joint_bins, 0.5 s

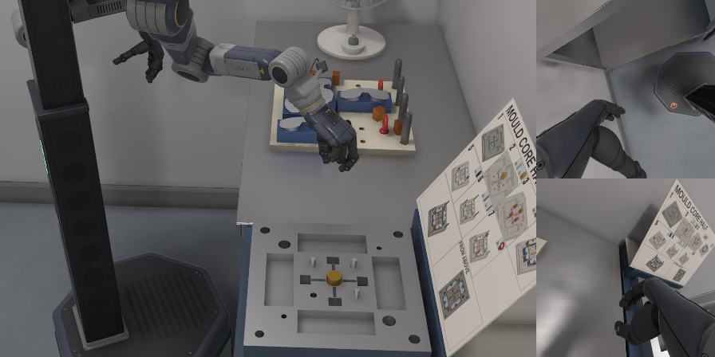R joints -48 42 95 114 -37 -68 -10, 403 -388 118, -1 -1 -100, 62 -79 0, 25, tips 15 27 124, 24 67 126, 6 67 125, -10 40 66, -21 40 59. L joints -11 -41 13 135 -1 -100 0, 116 258 63, -67 14 -73, -75 -9 66, 96, tips 15 12 123, 21 -106 124, 4 -106 125, -13 -107 122, -28 -104 102. Torso joints 689. Base. Camera -243 -1524 1087, 31 72 -62, 92 -39 1

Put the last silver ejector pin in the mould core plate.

95 139 109 104 115 136 132 66 128 128 128 128 128 128 128 128 128 128 128 128 128 128 128 128 128 128 128 128 128 128 255 128 128 128 128 128 128 128 128 128 128 128 128 128 128 128 128 128 128 128
